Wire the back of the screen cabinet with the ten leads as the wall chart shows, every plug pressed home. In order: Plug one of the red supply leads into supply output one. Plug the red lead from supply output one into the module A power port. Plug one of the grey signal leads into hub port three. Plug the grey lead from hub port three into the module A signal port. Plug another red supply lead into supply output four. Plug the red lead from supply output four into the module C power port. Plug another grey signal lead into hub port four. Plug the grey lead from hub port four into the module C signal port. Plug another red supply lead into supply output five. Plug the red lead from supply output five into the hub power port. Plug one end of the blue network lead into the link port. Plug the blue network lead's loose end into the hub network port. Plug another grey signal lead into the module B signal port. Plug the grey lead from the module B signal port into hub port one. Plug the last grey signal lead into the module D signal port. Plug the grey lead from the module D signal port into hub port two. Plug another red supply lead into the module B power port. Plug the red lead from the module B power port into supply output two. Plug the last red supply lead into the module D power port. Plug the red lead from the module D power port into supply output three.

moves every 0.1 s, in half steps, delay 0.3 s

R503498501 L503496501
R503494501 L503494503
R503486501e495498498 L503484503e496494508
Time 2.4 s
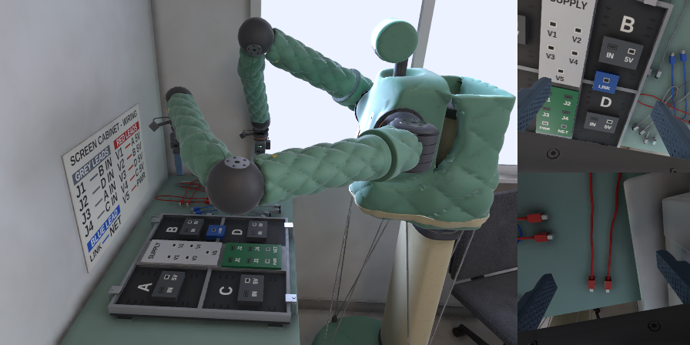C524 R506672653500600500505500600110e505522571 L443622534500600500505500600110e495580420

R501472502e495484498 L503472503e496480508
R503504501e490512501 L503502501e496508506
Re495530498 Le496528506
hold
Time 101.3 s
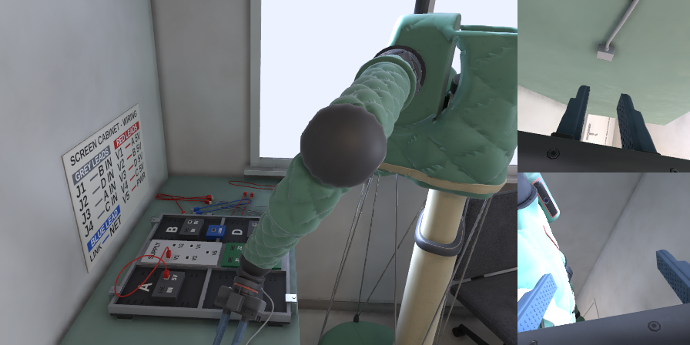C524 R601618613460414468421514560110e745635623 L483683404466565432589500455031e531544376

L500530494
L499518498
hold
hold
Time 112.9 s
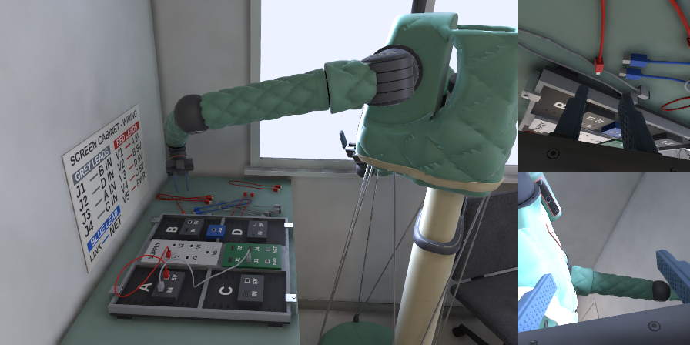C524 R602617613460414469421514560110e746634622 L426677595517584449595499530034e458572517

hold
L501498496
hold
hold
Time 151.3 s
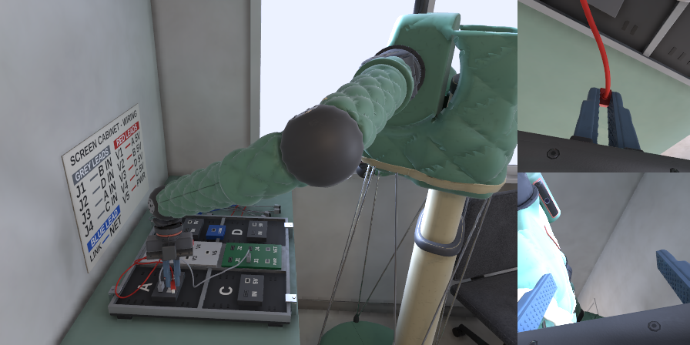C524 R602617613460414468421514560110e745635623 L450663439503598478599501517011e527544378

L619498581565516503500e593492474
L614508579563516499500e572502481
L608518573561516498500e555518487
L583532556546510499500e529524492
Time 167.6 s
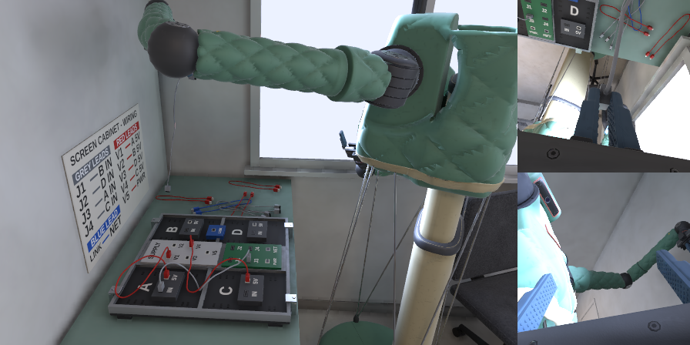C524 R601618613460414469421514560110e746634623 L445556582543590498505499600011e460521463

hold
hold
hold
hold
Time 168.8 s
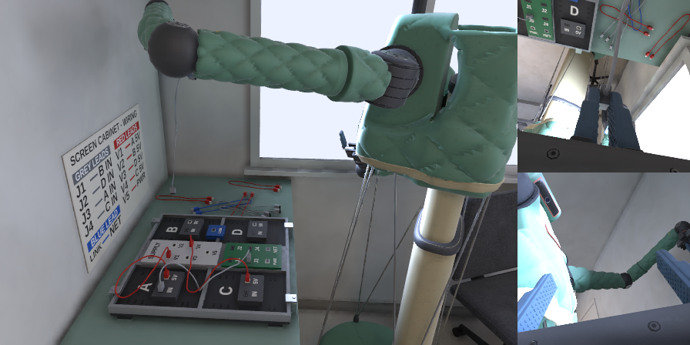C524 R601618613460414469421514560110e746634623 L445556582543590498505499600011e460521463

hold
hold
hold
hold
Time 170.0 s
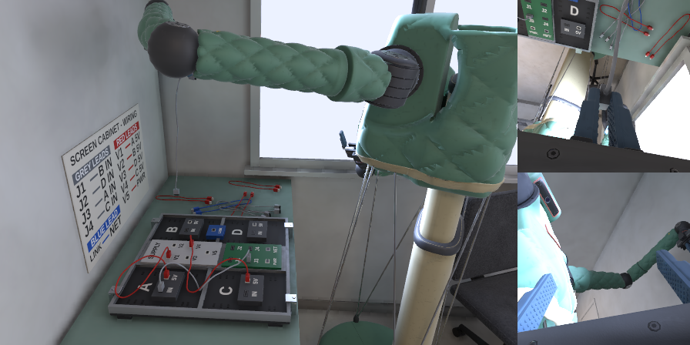C524 R601618613460414469421514560110e746634623 L445556582543590498505499600011e460521463

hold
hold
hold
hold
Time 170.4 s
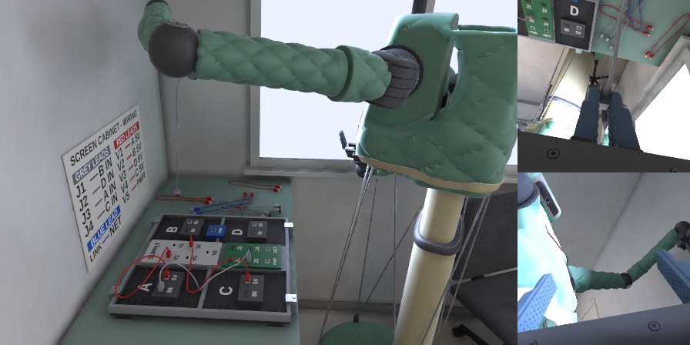C524 R601618613460414469421514560110e746634623 L445556582543590498505499600011e460521463

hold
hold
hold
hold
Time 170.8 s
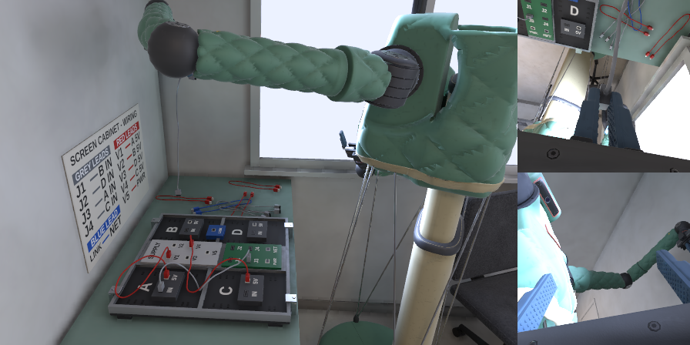C524 R601618613460414469421514560110e746634623 L445556582543590498505499600011e460521463

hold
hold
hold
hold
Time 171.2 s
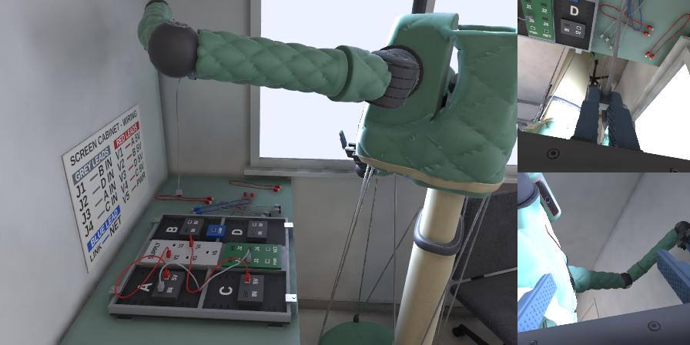C524 R601618613460414469421514560110e746634623 L445556582543590498505499600011e460521463

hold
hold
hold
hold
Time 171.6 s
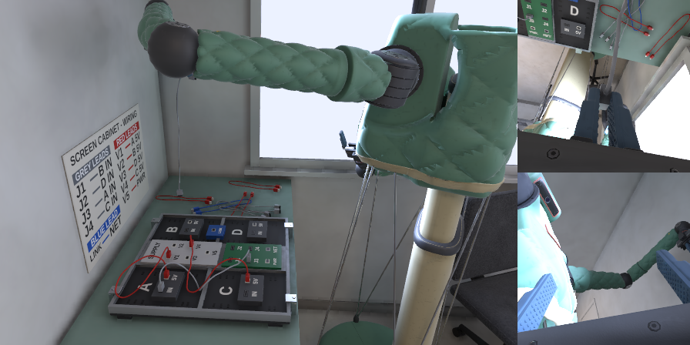C524 R601618613460414469421514560110e746634623 L445556582543590498505499600011e460521463

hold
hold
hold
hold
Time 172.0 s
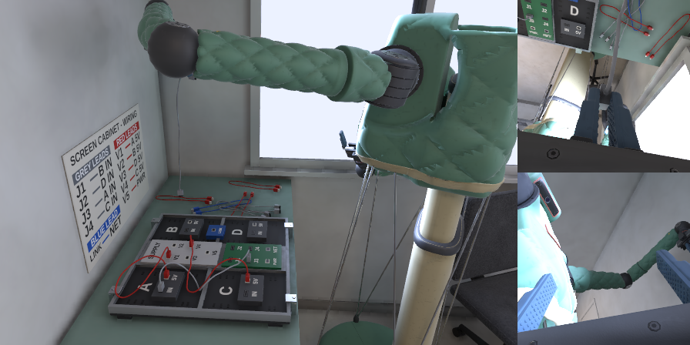C524 R601618613460414469421514560110e746634623 L445556582543590498505499600011e460521463

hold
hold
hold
L505480496501500504500
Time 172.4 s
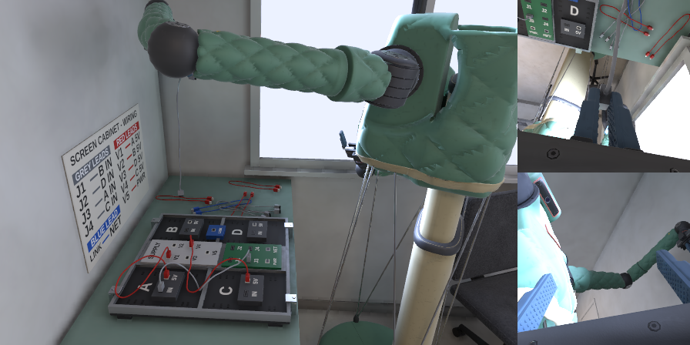C524 R601618613460414469421514560110e746634623 L445556582543590498505499600011e460521463

L507464491502498506500
L511454482505496507500
L511454471505494507500e513480470
L513454459505494509500
L515456450505494509500
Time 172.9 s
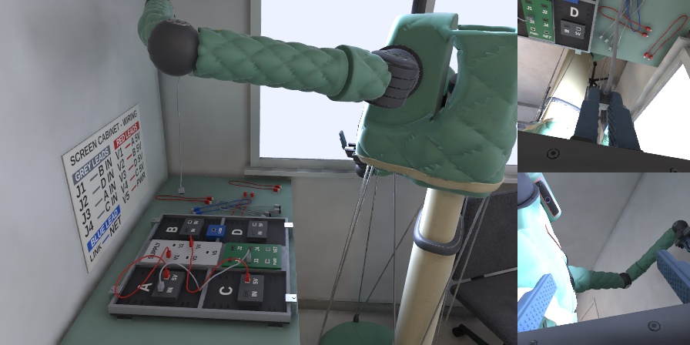C524 R601618613460414469421514560110e746634623 L445552580541591500505498600011e460520462

L517460439505492507500
L517460428505490507500
L522462418505488509500
L525464409505486509500
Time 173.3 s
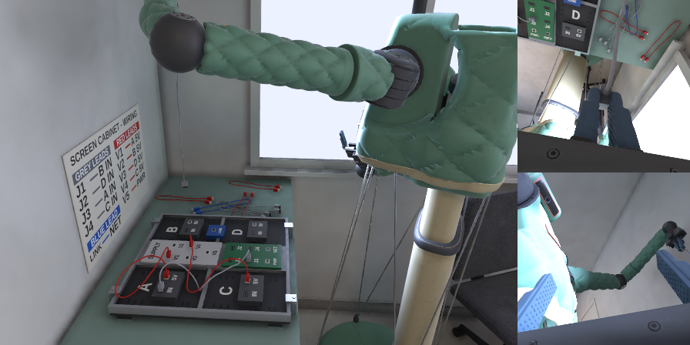C524 R601618613460414468421514560110e746634623 L447545573536593504501495600011e464517453

L527478400503484508500e551510404
L529492388502482506500e560516399
L531502383502480506500
L531506377501476504500
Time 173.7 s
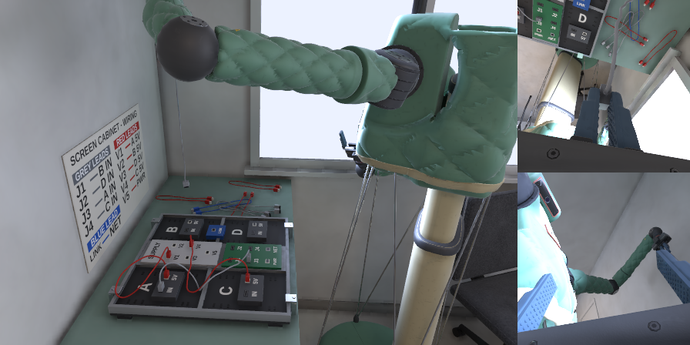C524 R601618613460414468421514560110e746634623 L451538557530595510493491599011e472518435

L532506372503472503500
L531506371505468502500
L529506371505466502500
L528504374505464502500
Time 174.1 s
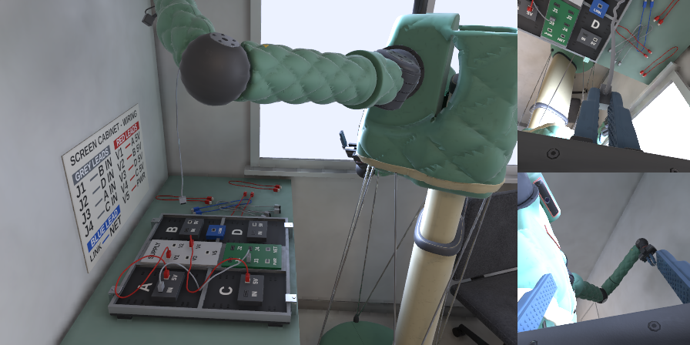C524 R601617613460414468421514560110e746635623 L457538533524596516479489597011e486524412

L526504374507462502500
L524502375509460501500
L520502375508458499500e622562432
L519502373510456499500e621566441
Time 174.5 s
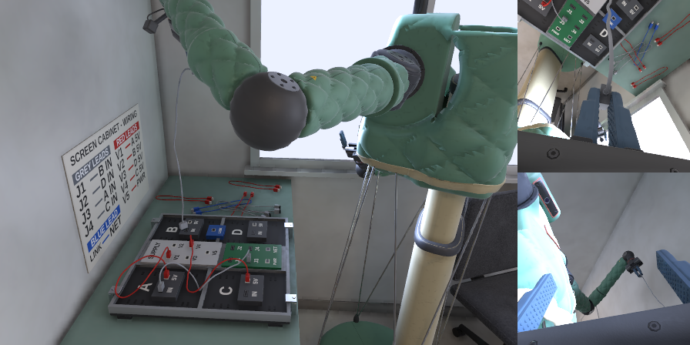C524 R601617613460414468421514560110e745635623 L463540502516595527453483587011e508535390

L517500373510456499500e620566450
L515500374510456499500e615564460
L511498380512456498500
L510500384512458498500
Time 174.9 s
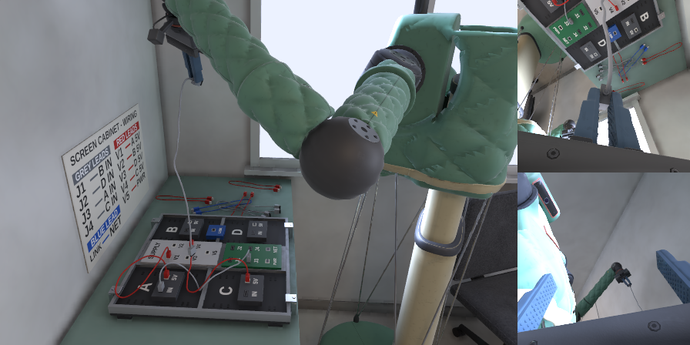C524 R601618613460414468421514560110e745635623 L466541476506593537430478567011e534548375

L511498397509464497500
L508502406509466495500e571536490
L506520415507470491500e567534492
L507542423505472485500
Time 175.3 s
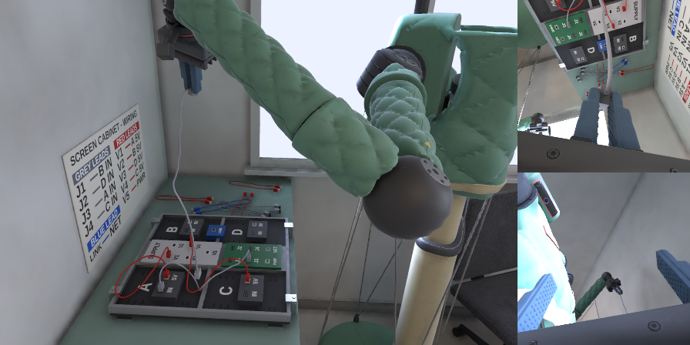C524 R601618613460414468421514560110e745635623 L468541454497589545414475544011e556559369

L507554434502476482500e568492489
L506554445502478482500e562480491
L506556458500482483500
L506556468500486481500
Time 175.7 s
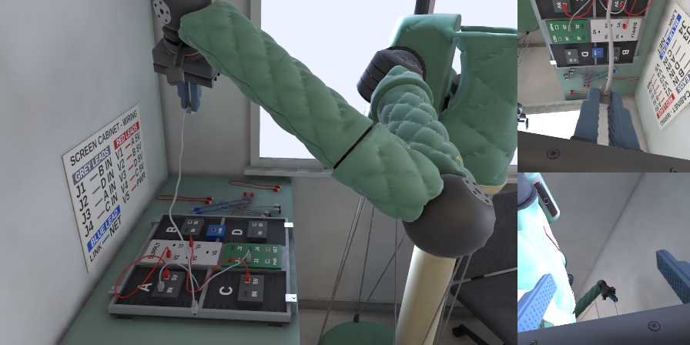C524 R602617613460414468421514560110e745635623 L470548433492587549404480520011e570566367

L505556479498490482500
L504552488496492482500e510496499
L502534495
L500512500
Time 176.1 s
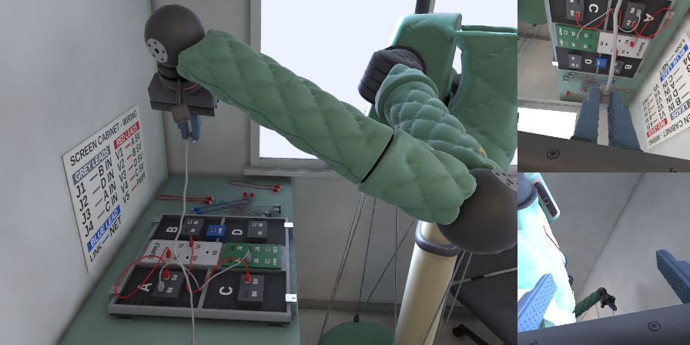C524 R602617613460414468421514560110e745635623 L471558425497587549401491510011e581563365

hold
hold
hold
hold
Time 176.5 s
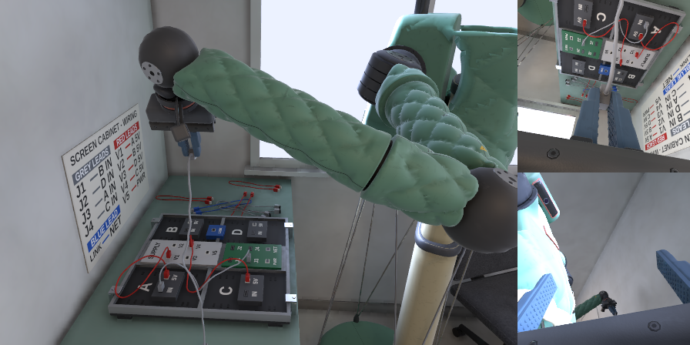C524 R601617613460414468421514560110e745635623 L471566423502588547400499506011e582562365

L499496504
L498496505
hold
L499498504
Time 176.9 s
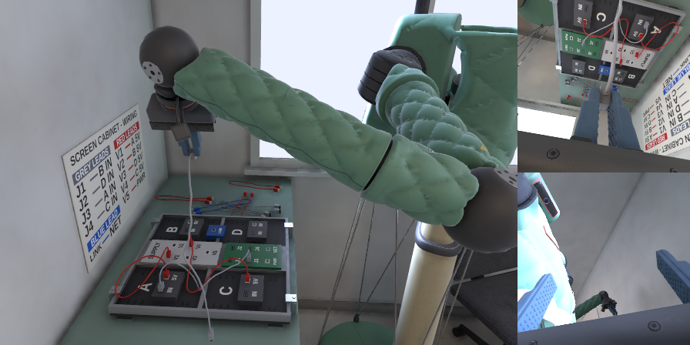C524 R602617613460414468421514560110e745635623 L471566423502588547400499506011e582562365

hold
hold
hold
L501518504
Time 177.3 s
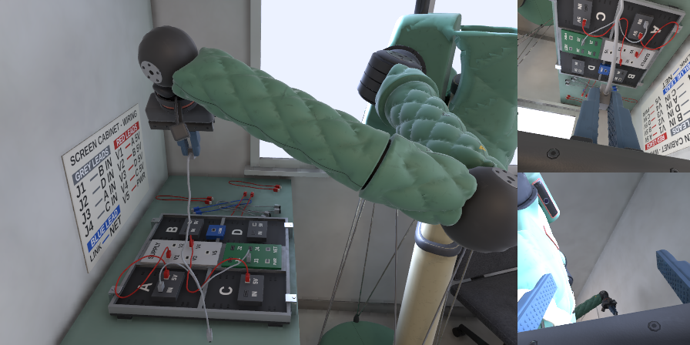C524 R602617613460414468421514560110e745635623 L471566423502588547400499506011e582562365

L501542504
L501564504e522512501
L503574508e520514502
L505582521e520512502
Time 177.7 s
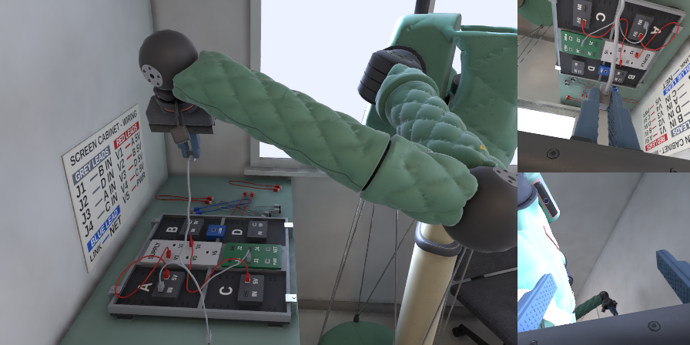C524 R602617613460414468421514560110e745635623 L471569424502588547400499506011e582562365

L511584537e518510502
L514586552494500500500e513504500
L517588560487500500500e504496499
L522588569475500502500e489480498
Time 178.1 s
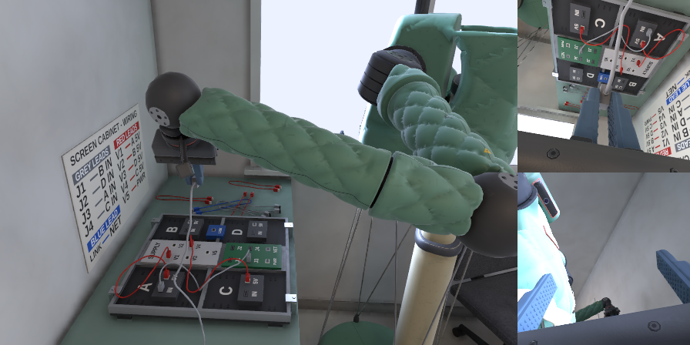C524 R602617613460414468421514560110e745635623 L471585426503588547400500506011e586564365

L525590578463500502500e471466495
L526592582456500502500e446460498
L524588583456500502500e422462502
L524588583455500503500e400460505
